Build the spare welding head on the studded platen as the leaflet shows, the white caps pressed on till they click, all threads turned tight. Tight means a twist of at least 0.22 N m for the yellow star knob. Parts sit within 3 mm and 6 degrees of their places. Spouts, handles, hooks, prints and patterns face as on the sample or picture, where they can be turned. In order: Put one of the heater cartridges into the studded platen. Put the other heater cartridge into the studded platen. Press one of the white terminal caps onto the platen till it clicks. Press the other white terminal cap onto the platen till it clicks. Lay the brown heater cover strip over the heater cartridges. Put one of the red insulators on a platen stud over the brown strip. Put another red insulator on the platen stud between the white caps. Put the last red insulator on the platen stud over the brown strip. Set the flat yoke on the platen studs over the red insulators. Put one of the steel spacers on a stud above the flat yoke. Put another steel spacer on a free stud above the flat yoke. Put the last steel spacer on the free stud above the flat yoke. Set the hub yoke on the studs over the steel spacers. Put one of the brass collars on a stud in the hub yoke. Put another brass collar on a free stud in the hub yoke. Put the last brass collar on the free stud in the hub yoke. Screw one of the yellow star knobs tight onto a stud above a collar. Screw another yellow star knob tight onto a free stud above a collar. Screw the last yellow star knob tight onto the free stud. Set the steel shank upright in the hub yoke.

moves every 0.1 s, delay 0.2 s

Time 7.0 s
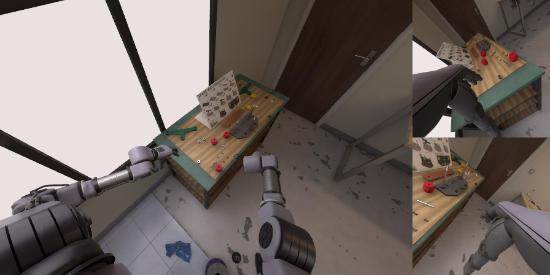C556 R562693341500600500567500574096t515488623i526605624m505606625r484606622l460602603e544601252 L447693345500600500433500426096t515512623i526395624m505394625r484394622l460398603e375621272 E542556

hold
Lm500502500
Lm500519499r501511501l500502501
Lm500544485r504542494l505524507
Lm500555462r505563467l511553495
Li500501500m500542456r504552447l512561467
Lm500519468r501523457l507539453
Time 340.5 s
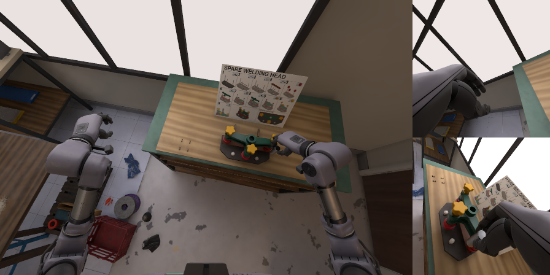C568 R575662308498600501448498585015t516530624i522561626m505561625r488543556l472541551e599645214 L408639318493594534519534408027t515474625i522432626m505433625r489460566l473462559e399642209 E500569

R459494529
R466502524500498500500
R481508513
R494508505
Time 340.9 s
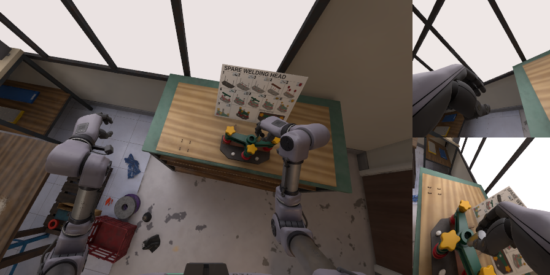C568 R559659320498600501445498583015t515530624i522561626m505561625r488543556l472541551e566653233 L407639318493594534519534408027t515474625i522432626m505433625r489460566l473462559e399642209 E500569

R500506501
hold
hold
hold
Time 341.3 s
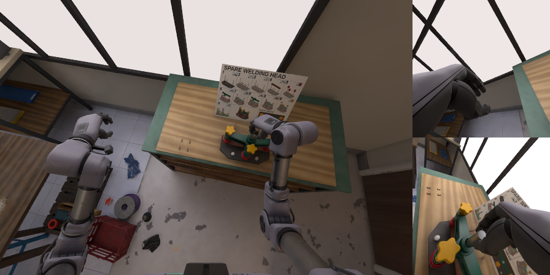C568 R557661321498600501444498583015t515530624i522561626m505561625r488543556l472541551e562653233 L407639318493594534519534408027t515474625i522432626m505433625r489460566l473462559e399642209 E500569

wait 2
R501499500
hold
R501499501
hold
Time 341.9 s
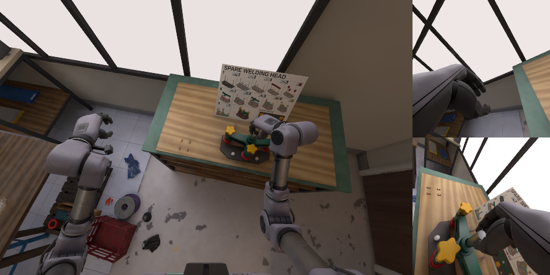C568 R557661321498600501444498583015t515530624i522561626m505561625r488543556l472541551e563653233 L408639318493594534519534408027t515474625i522432626m505433625r489460566l473462559e399642209 E500569

hold
hold
R499501499
R499502499
R499504499
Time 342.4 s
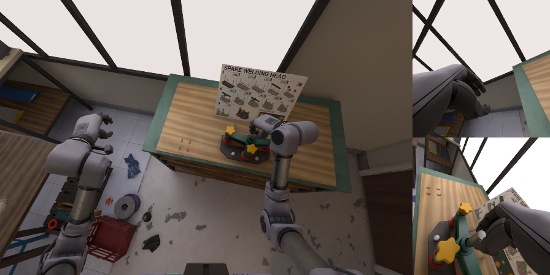C568 R557661321498600501444498583015t515530624i522561626m505561625r488543556l472541551e563653233 L408639318493594534519534408027t515474625i522432626m505433625r489460566l473462559e399642209 E500569

R500505500
R500505500
R500504500
R500502500
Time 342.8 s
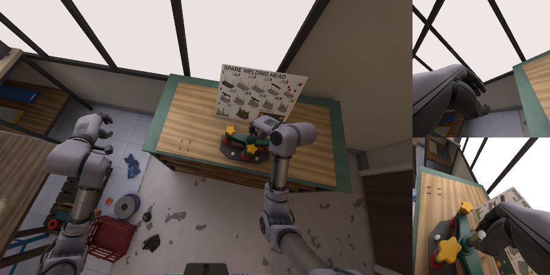C568 R557663321498600501444498583015t515530624i522561626m505561625r488543556l472541551e562653232 L408639318493594534519534408027t515474625i522432626m505433625r489460566l473462559e399642209 E500569

R500501500
hold
hold
R500504500
R500508500t500519493
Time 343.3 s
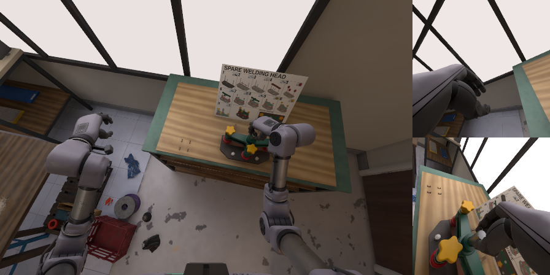C568 R557664321498600501444498583015t515530624i522561626m505561625r488543556l472541551e562653231 L407639318493594534519534408027t515474625i522432626m505433625r489460566l473462559e399642209 E500569

R500510500
R500507500
R500504500
hold
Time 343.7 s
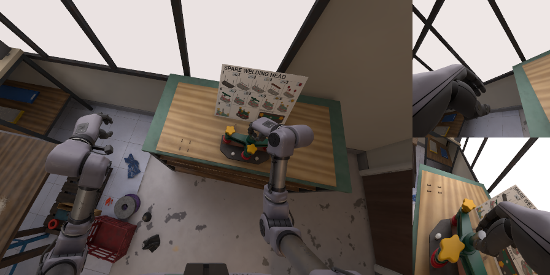C568 R557667321498600501444498583015t514530624i522560626m505561625r488543556l472541551e562654230 L407639318493594534519534408027t515474625i522432626m505433625r489460566l473462559e399642209 E500569

Rt503519494i499489496
hold
R501500500t502515496i499492497m500493497
R501500500500501500500t500505499i500497499m500498499
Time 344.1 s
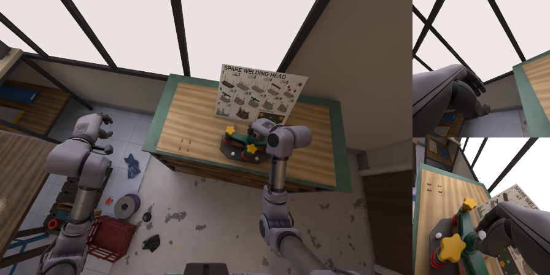C568 R557668321498600501444498583015t514530624i522560626m505561625r488543556l472541551e562654230 L408639318493594534519534408027t515474625i522432626m505433625r489460566l473462559e399642209 E500569

Rt499500500i500501500m500501500
Rt499500500
R500499500t500499500i500501500m500501500
R500494500m500501500
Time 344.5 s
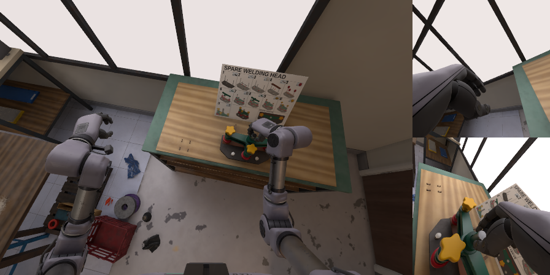C568 R557668321498600501445498584018t514529624i522562626m505563625r488543556l472541551e562654229 L407639318493594534519534408027t515474625i522432626m505433625r489460566l473462559e399642209 E500569

R501488500t500497500i500503500m500503500
R506478500501502500500t500494500i501508500m500507500r500499503l500499502
R512471499502505500500t501494500r500497506l501498505
R518469498504510501500t501497500m500504500r500497507l501497506
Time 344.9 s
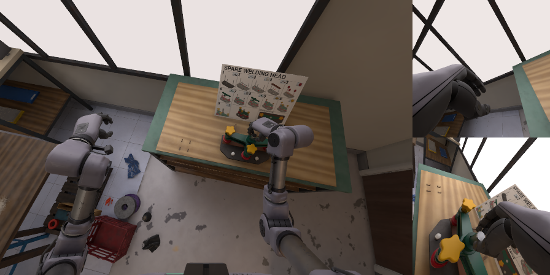C568 R557665321498600501445498584023t514527624i522564626m505565625r488543556l472541551e563653231 L407639318493594534519534408027t515474625i522432626m505433625r489460566l473462559e399642209 E500569

R522475497506514501500t501500500r500498506l500498505
R525478497507516501500r500500504l500499504
R526479497507517501500r500500503
R527481497507517501500
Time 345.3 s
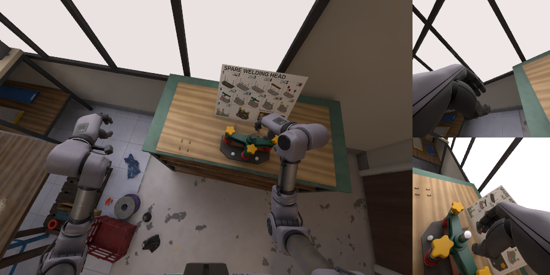C568 R565653320498600508459492591032t515523624i523570626m505570625r489540564l473538557e573653229 L408639318493594534519534408027t515474625i522432626m505433625r489460566l473462559e399642209 E500569

R527482497508517501500
R527483497508517501500
R527483497508517501500
R528484497507517501500
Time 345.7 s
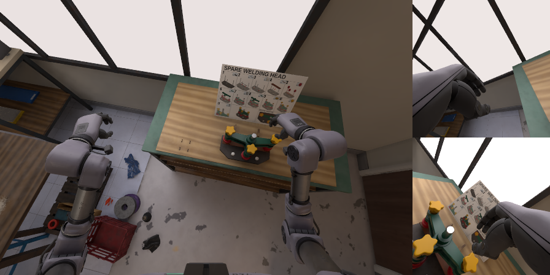C568 R576645319500598519481481596032t515523624i523570626m505570625r489540566l473537559e584651222 L408639318493594534519534408027t515474625i522432626m505433625r489460566l473462559e399641209 E500569

R529485496507517501500
R530487497507517501500
R529491497507515501500
R525499497505511501500
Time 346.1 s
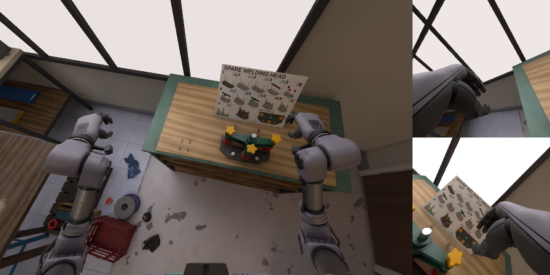C568 R588639318503596529506471596032t515523624i523570626m505570625r489540566l473537559e596647216 L408639318493594534519534408027t515474625i522432626m505433625r489460566l473462559e399641209 E500569

R519506498503506500500
R510506499
R503503500
hold
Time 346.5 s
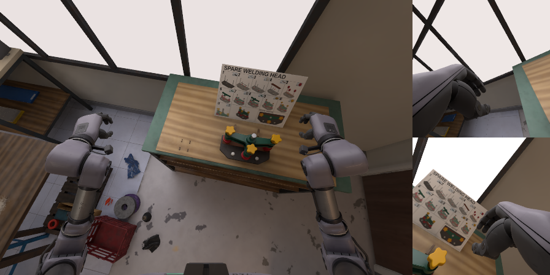C568 R597639318507594534518466592032t515523624i523571626m505570625r489540566l473537559e606641209 L408639318493594534519534408027t515474625i522432626m505433625r489460566l473462559e399642209 E500569

hold
hold
hold
hold
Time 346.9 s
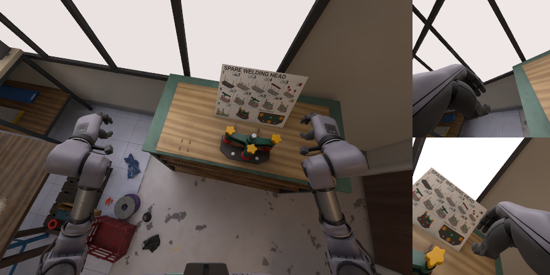C568 R597639318507594534518465592032t515523624i523571626m505570625r489540566l473537559e606641209 L408639318493594534519534408027t515474625i522432626m505433625r489460566l473462559e399642209 E500569

hold
hold
hold
hold
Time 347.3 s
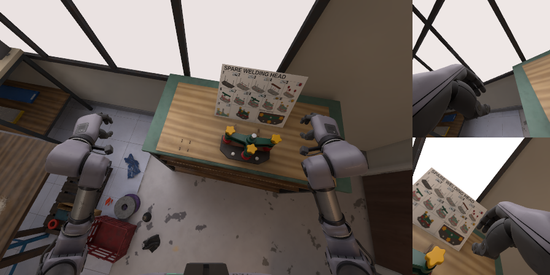C568 R597639318507594534518465592032t515523624i523571626m505570625r489540566l473537559e606641209 L408639318493594534519534408027t515474625i522432626m505433625r489460566l473462559e399642209 E500569

hold
hold
hold
hold
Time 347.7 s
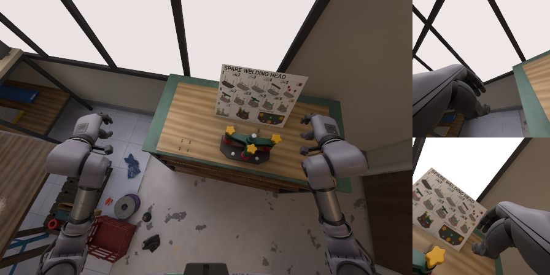C568 R597639318507594534518465592032t515523624i523571626m505570625r489540566l473537559e606641209 L408639318493594534519534408027t515474625i522432626m505433625r489460566l473462559e399642209 E500569

done
